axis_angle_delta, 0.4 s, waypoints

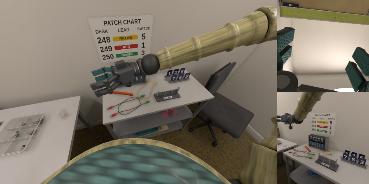R 379 195 374, -46 88 -11, -88 -43 20, 102. Camera 130 7 610, 68 6 -73, 10 -100 0

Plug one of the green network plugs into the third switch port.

position: 4.0 -2.2 -3.5; rotation: -0.77 -0.56 -0.29 25.1; gripper: 6.7
